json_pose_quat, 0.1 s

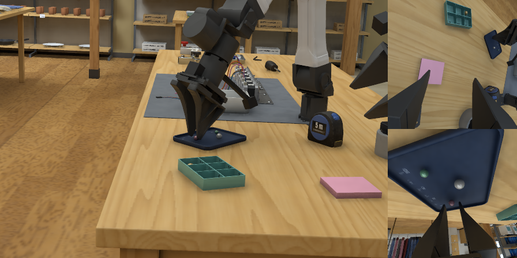R 390 -116 22, 48 25 -84, -50 87 -2, 23. L 196 193 158, 47 -40 -79, -8 -91 42, 75. Camera 669 1071 341, -22 -94 -25, -98 21 5
{"right": {"position": [0.390, -0.116, 0.022], "rotation": [0.274, -0.252, 0.926, 0.061], "gripper": 0.023}, "left": {"position": [0.196, 0.193, 0.158], "rotation": [0.217, 0.945, 0.012, 0.246], "gripper": 0.075}}

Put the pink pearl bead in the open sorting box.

{"right": {"position": [0.389, -0.117, 0.019], "rotation": [0.273, -0.250, 0.927, 0.060], "gripper": 0.018}}
